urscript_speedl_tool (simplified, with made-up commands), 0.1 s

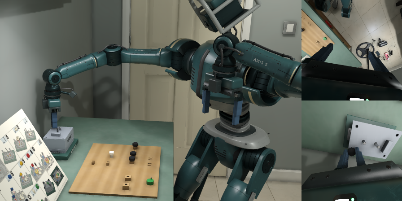R -399 574 1460, 0 100 1, 36 1 -93, 22. L 219 358 1026, 0 100 0, 60 0 -80, 110. Base. Camera 671, 1 30 95, 100 -3 0

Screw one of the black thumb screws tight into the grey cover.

right: speedl(in_tool([0.004, -0.003, 0.000, 0.01, -0.04, 2.15]), a=5)
right: rq_move(255)
left: speedl(in_tool([0.000, 0.000, 0.000, 0.00, 0.00, 0.00]), a=5)
left: rq_move(0)
set_base([0.000, 0.000, 0.00])
